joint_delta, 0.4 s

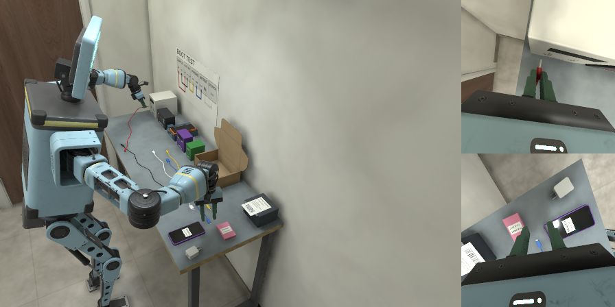R joints 96 74 -85 102 75 -95 134, 421 -501 966, -7 -26 -96, -96 27 0, 36. L joints 106 63 -115 48 115 -53 -22, 547 655 914, 33 0 -95, -1 -100 0, 9. Torso joints 477. Base. Camera -29 -1261 1907, 47 67 -57, 85 -53 7

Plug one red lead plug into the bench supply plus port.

L490485502496499505507491 B500500500
